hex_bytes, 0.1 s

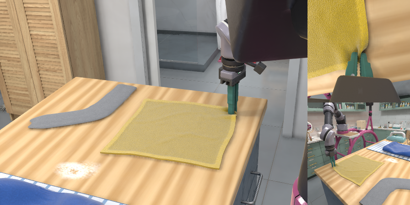R 200 572 1026, 0 100 0, 65 0 76, 5. Camera 587, -3 46 89, 100 7 0

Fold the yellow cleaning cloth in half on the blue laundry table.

7FB7EE79C800800800FFF
